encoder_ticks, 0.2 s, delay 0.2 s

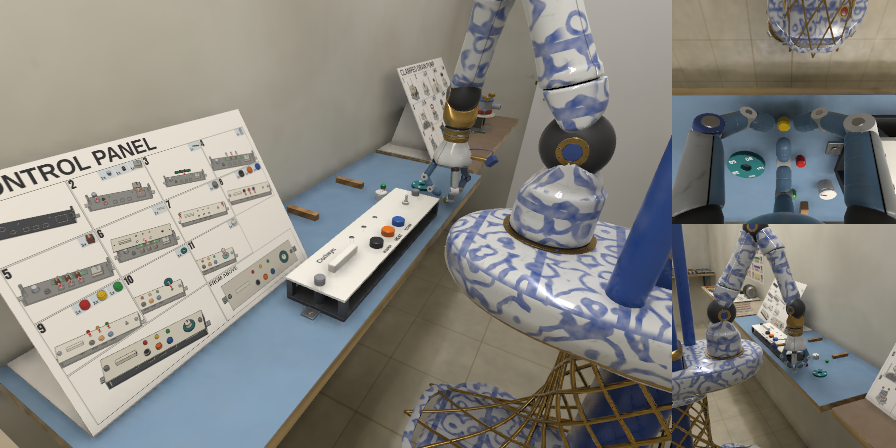R joints 3 20 -35 140 27 25 -119, 300 -164 14, 0 0 -100, 51 86 0, 24, tips 0 -20 132, 17 10 132, -17 10 132. Torso joints 527. Base. Camera 72 783 433, 44 -76 -48, -86 -51 3
2077,2275,1655,3646,2352,2337,689,24,0,-20,132,17,10,132,-17,10,132,527,0,0,2048

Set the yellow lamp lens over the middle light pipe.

2109,2295,1688,3649,2384,2313,654,24,0,-20,133,17,10,133,-17,10,132,527,0,0,2048
